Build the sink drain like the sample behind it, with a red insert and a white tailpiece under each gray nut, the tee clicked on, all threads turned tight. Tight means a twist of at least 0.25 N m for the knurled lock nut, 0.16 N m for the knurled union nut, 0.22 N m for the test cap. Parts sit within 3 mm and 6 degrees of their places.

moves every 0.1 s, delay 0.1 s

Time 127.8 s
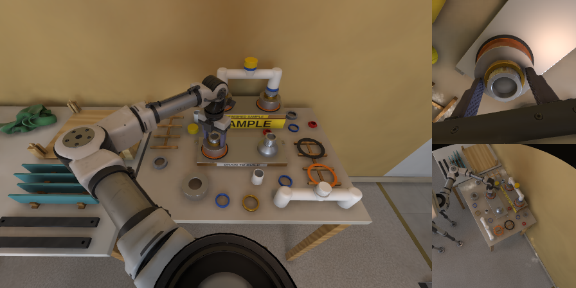C548 R498636375500600500583500444066e434574310

R500500500500450500500e500499500
R500500500500437500500
R500500500500437500500e500497500
R501500500500437500500e500497500
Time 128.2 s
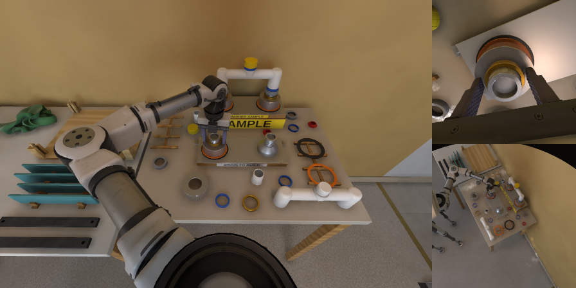C548 R498636375500600500600500496066e434574310

R500500500501436500500e500493499
R500500500501436500500
R500500500500436500500e500498500
R500499500500437500500
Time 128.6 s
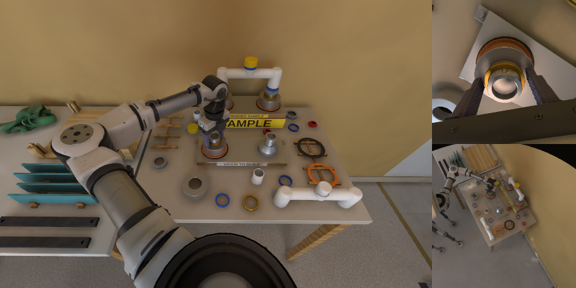C548 R498636375500600500565500576066e434571310

R500500500500437500500e501496501
R500501500500437500500
R500500500500436500500e501493500
R500500500500436500500
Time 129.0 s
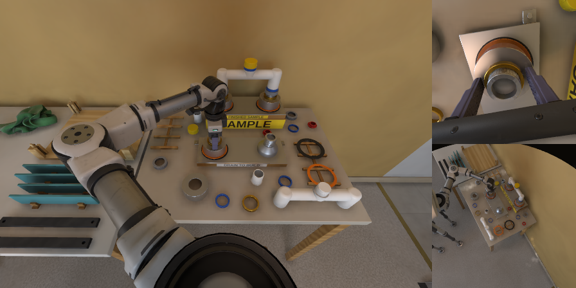C548 R498637375500600500482500598066e434572310

R500499500500436500500e501493500
R501500500500437500500
R500500500500437501500e501496501
R500500500500436501500e501496501
